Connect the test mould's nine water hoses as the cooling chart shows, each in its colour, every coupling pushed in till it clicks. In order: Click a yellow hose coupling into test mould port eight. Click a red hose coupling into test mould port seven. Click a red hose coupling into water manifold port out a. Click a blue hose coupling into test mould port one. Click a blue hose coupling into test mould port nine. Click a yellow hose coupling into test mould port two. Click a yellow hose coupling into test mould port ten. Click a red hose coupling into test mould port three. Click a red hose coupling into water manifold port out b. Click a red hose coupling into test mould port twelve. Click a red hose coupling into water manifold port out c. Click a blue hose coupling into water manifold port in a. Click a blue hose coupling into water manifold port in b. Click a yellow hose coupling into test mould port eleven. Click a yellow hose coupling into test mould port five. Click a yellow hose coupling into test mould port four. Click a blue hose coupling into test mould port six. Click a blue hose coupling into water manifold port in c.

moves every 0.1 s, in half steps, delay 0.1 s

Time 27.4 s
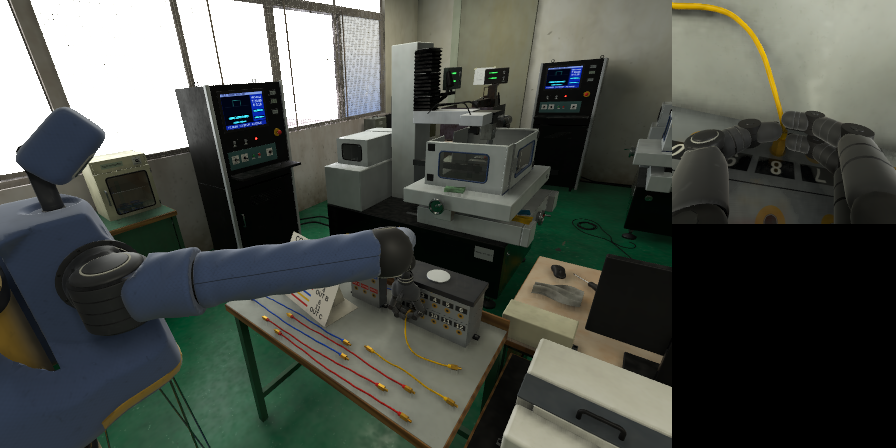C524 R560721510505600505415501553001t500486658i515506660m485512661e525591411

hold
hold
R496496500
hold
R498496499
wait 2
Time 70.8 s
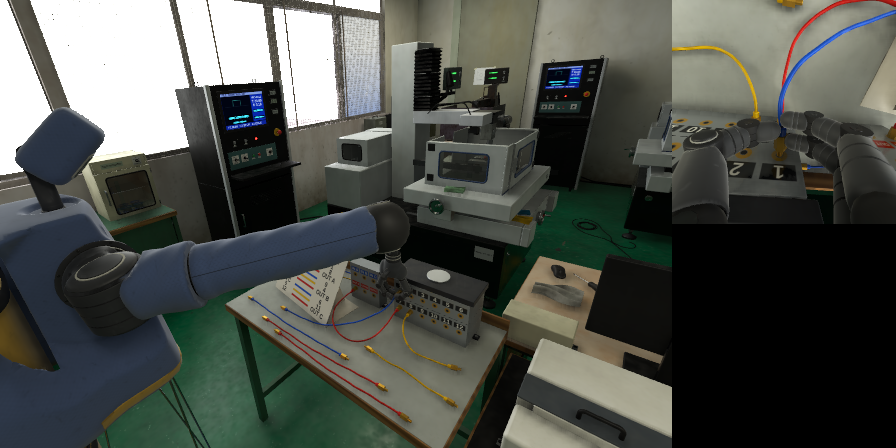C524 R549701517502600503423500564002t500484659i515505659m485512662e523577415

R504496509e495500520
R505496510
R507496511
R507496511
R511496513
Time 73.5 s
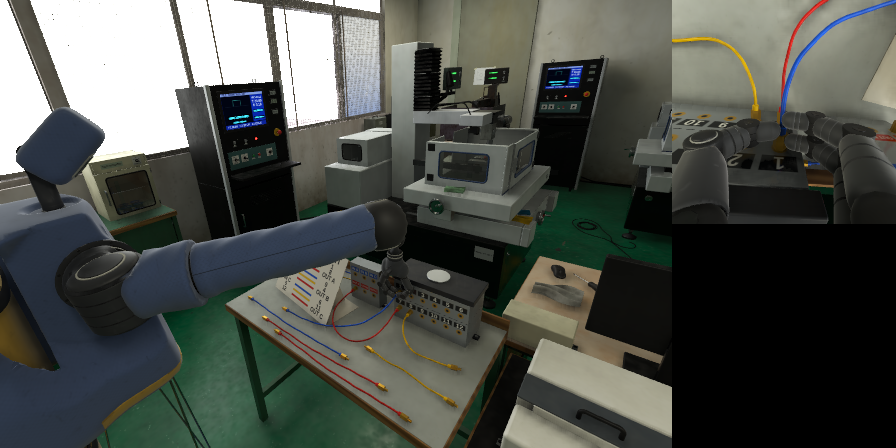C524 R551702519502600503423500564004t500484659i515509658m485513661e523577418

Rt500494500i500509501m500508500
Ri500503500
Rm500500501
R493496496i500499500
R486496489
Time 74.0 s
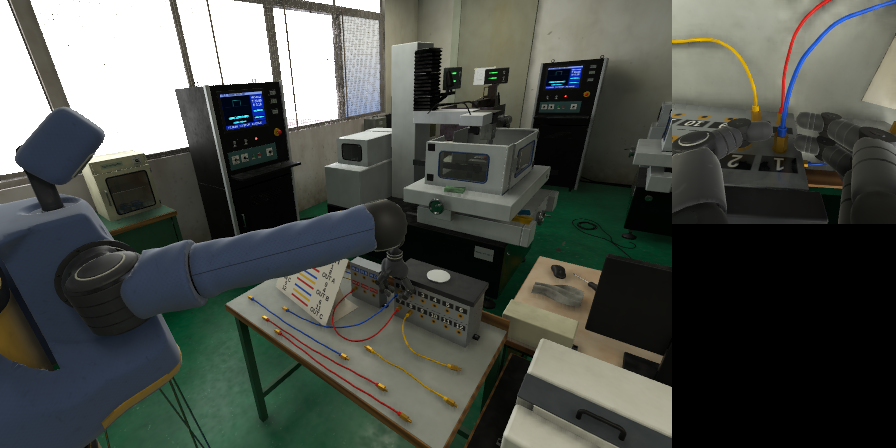C524 R551702519502600503423500564026t500475658i515524660m485524660e523577418

R478492478
R471486466
R458474456
R445458448499506502500e509478447
R432460443499520502500e508480444
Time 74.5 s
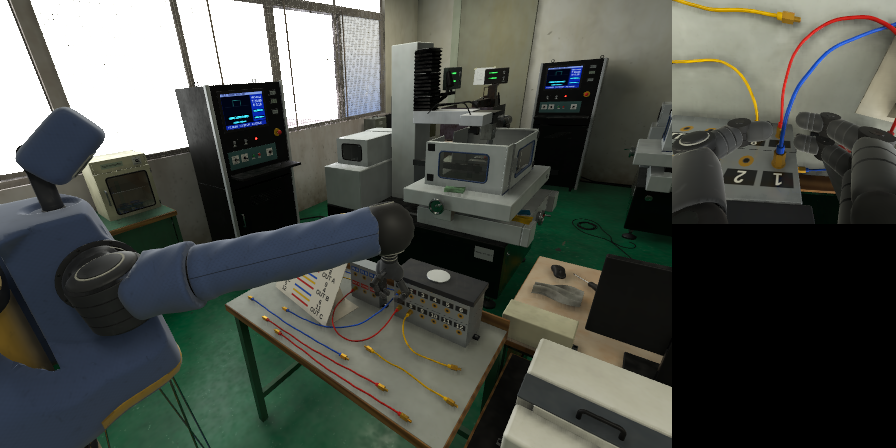C524 R544698511503600503423501564025t500475658i515523660m485523661e525575409

R422484444499540502500
R420510447499558502500
R425524455498566503500
R432528462498566503500e506530475
R437528465498566503500e504530481
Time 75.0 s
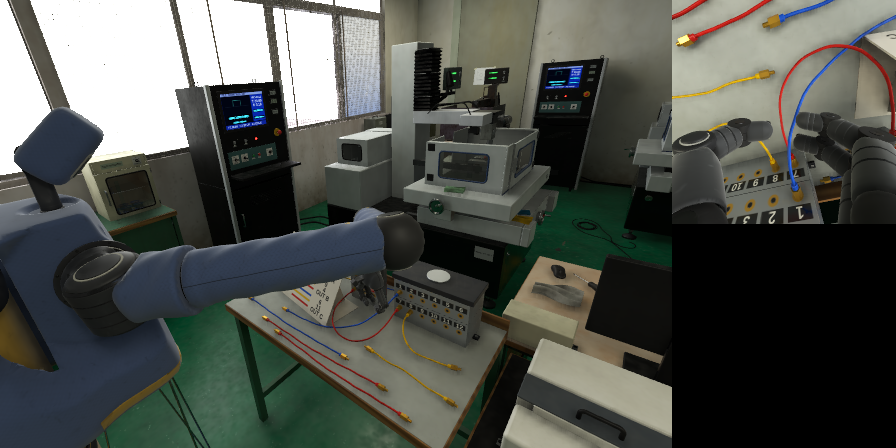C524 R525698497503600501459500591025t500475658i515523660m485523661e527576395

R439524466498568503500e504530477
R439524466500568504500e502532480
R438526463501566503500e502534478
R438524463499566502500e503528479
R434532463499566502500e502536480
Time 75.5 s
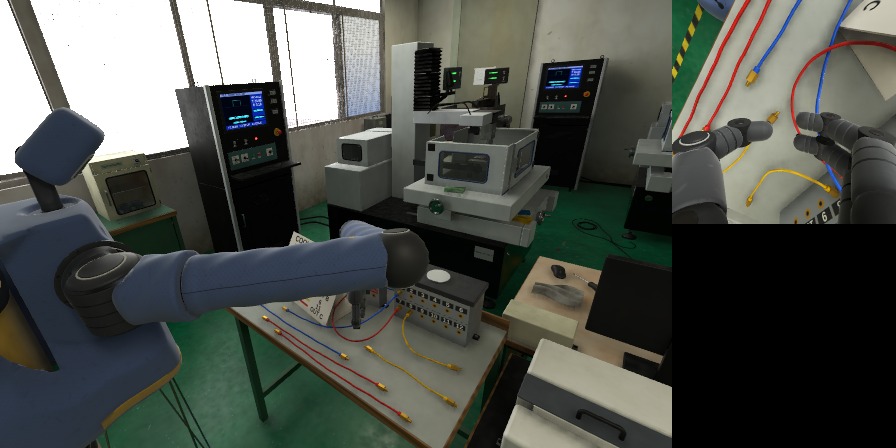C524 R509706488501600500519500598025t500475658i515523660m485523661e528583390

R431538463502566501500e502536478
R431552459501560503500e501544479
R443556466501542503500
R458560477499524502500
R478546489500510500500
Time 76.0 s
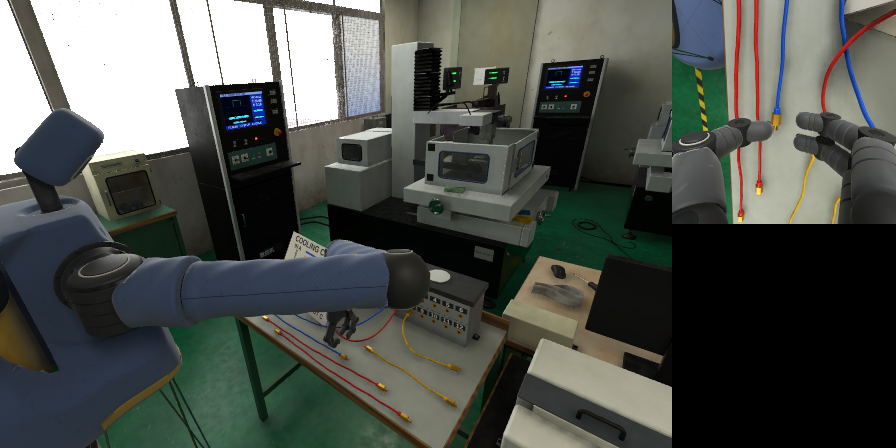C524 R494719478500600500563500578025t500475658i515523660m485523661e528592386

R492528498
hold
hold
hold
hold
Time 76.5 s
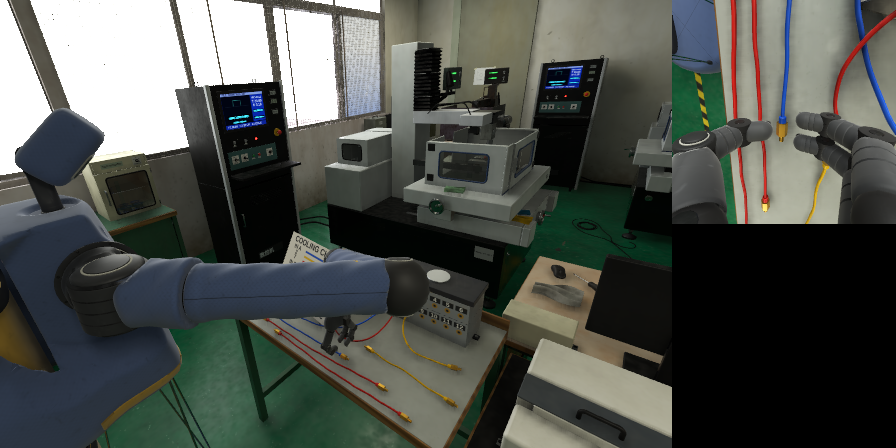C524 R492725478500600500565500576025t500475658i515523660m485523661e528597386

R497498501
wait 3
R497508498
R497522498
R497532498
R497536498e498520503
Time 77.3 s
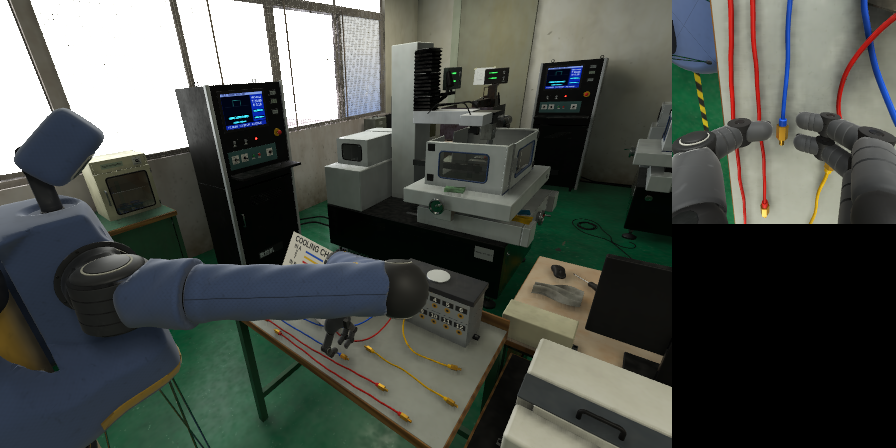C524 R492728478500600500565500576025t500475658i515523660m485523661e528598386

R498530499e499512502
R497518501
R496508500
hold
hold
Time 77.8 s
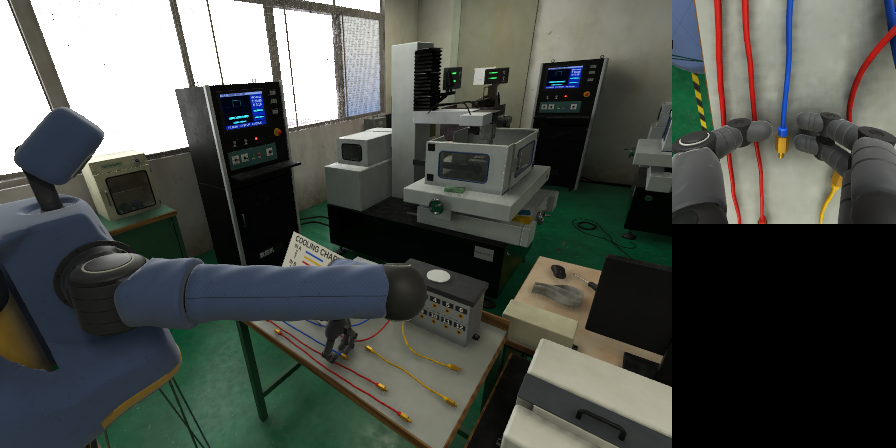C524 R492734477500600500565500576025t500475658i515523660m485523661e527601388

hold
Rt500505500i500495500m500494499
hold
Ri500495500m500495500
Rt500503500i500495500m500495500
Rt500503500i500495500m500495500
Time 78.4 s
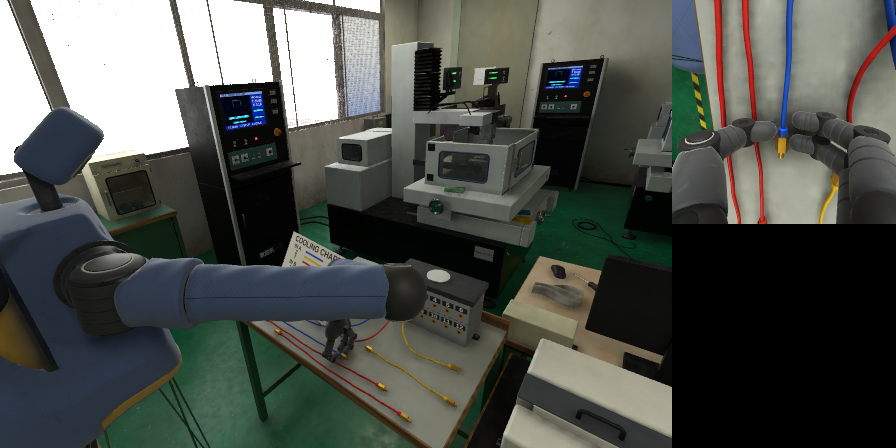C524 R492734478500600500565500576015t500480658i515518660m485518660e527601388

Rt500503500i500495500m500495500
Rt500504500i500495500m500495500
Rt500501500i500495500m500499500
Rt500499500i500495500m500501500
Rt500500499i500498500m500499500
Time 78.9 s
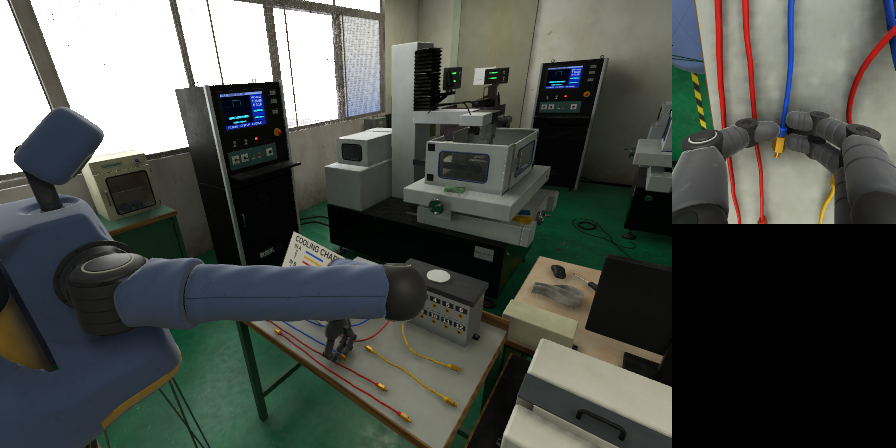C524 R492734478500600500565500576006t500483659i515511660m485513660e527601388

Rt500504498i500499498m500496498
Ri500499499
R497492498
R497480498
R497462501500496500500t500504499i500498499m500496499
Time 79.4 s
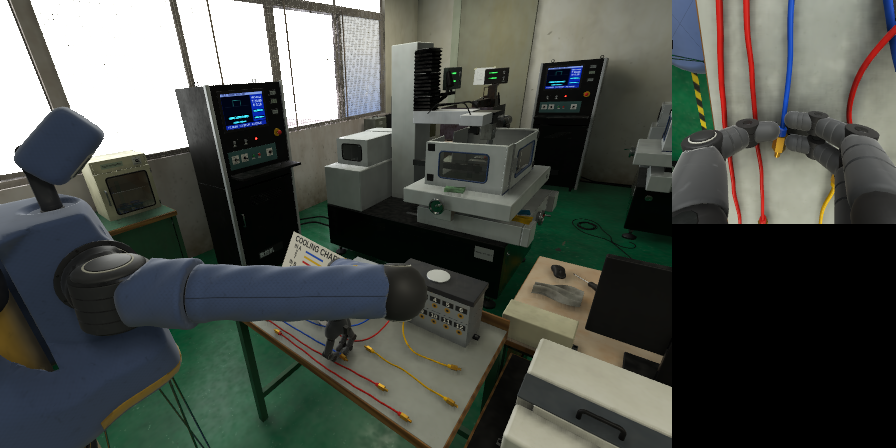C524 R492733477500600500565500576005t500484658i515510660m485512660e527601387

R499442502500494500500t500504498m500495498
R508422502501484498500t500505498i500497498
R521406503502466497500t500506497i500496498m500494498e502444480
R545412506502450497500
R572432513502440497500t500507497i500496498m500493497
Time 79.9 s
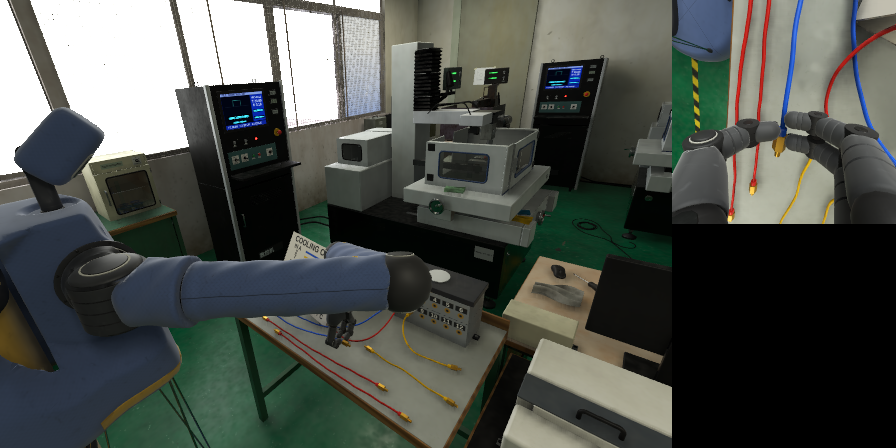C524 R496715478502600502550498587004t500484659i515509660m485512660e528592383

R590458514502434497500t500507496i500495497
R596482515504432498500t500508496m500492496e499484478
R596494515505432496500i500494497e500486481
R594496514507432497500t500509495m500491496e498492487
R594496514507432497500e499496490
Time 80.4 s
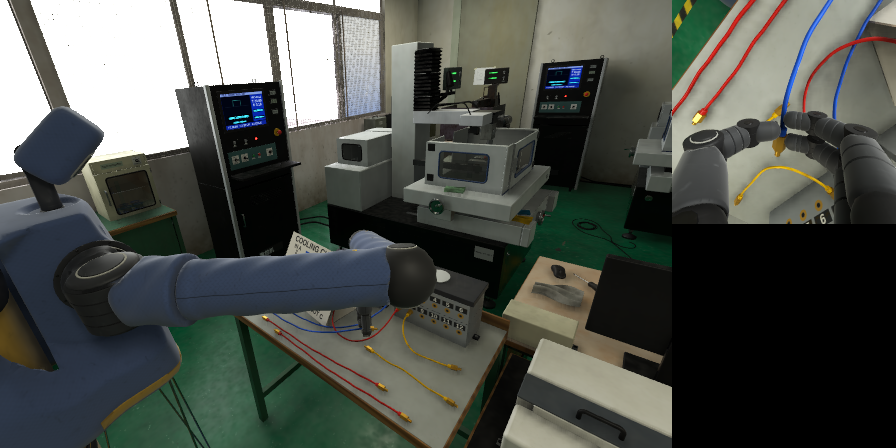C524 R520709482501600506492494599003t500484659i515509660m485512661e528585377

R597496514507432497500t500510494i500493496m500490495e499498497
R600496516508432498500e499494509
R605498516507436500500
R605506523505446499500t500512494i500492496m500489495
R598522531504458498500
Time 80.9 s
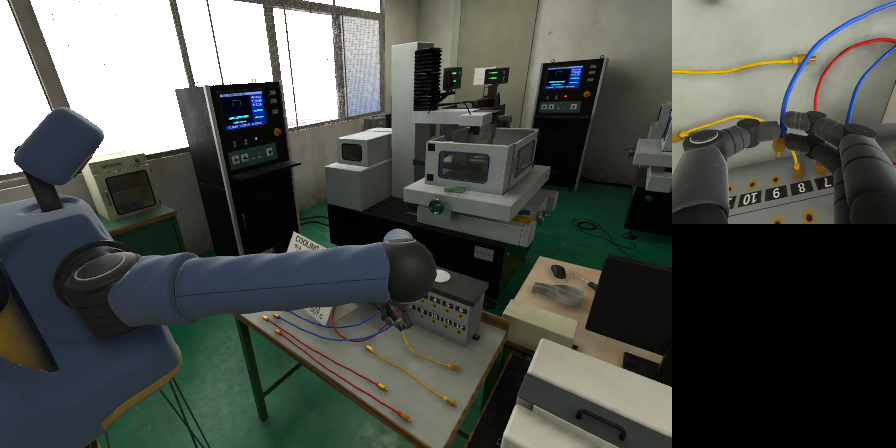C524 R547709487496599511437489577003t500484659i515508660m485512661e528582378

R580536538503474499500t500513492i500492495m500488494
R555548540501488498500e499528576
R534544537t500514491i500491494m500486493
R519528527
R508514514
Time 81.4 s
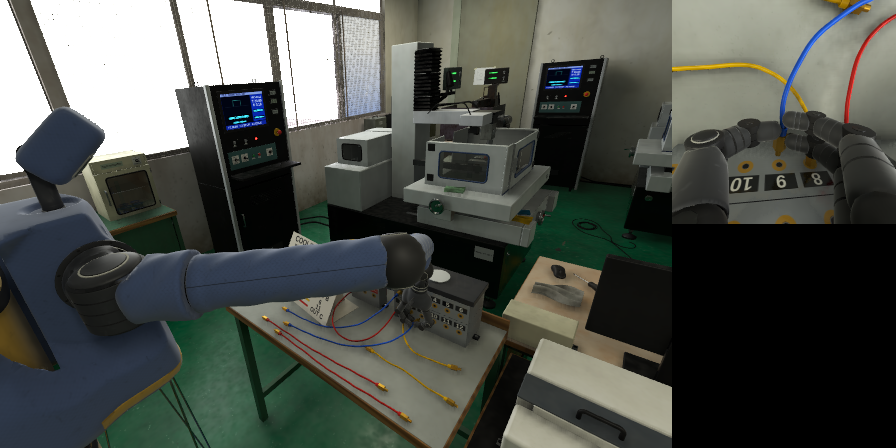C524 R564719496493599511425488565002t500485660i515507660m485512661e527587395

R501502505t500515490i500490494m500485492
hold
hold
hold
hold
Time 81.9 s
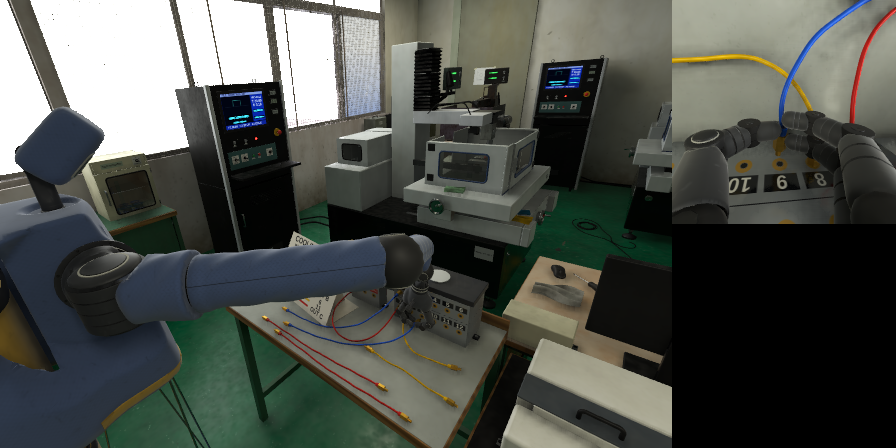C524 R565721497494599511425488565002t500485660i515507659m485512661e527588397

R499496502501496498500
R500494504501490498500
R503494507501486498500
R505494508501488498500
R504496505501492498500
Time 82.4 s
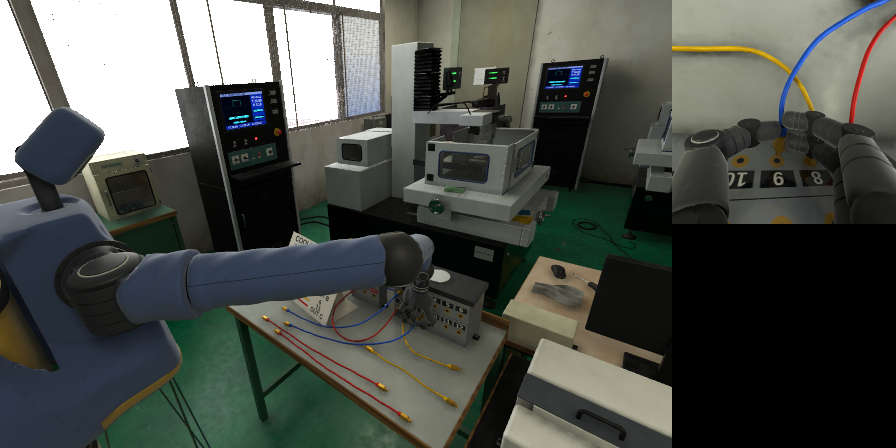C524 R566721499494599512421488560002t500485660i515507660m485512661e527588398

R504496505
R504496505500498500500
R501496505
R501496505
R503496507
